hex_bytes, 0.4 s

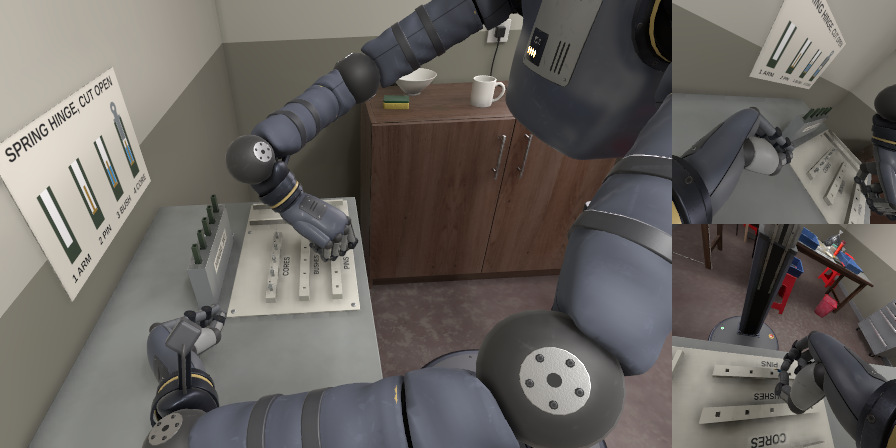R -22 466 566, 6 99 16, 94 0 -35, 0, tips 18 38 106, 20 52 107, 6 45 65, -10 42 57, -22 41 52. L -185 431 395, 31 34 89, 94 0 -33, 0, tips 14 -39 123, 21 -48 125, 4 -49 125, -12 -51 122, -28 -53 110. Base. Camera 499, -2 58 81, 100 3 0

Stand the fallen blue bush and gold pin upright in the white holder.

8068037E68047EE81EFFF800800800800800800800800800800800800800800800800800800800800800FFF800800800800800800800800800800800800800800800800800800
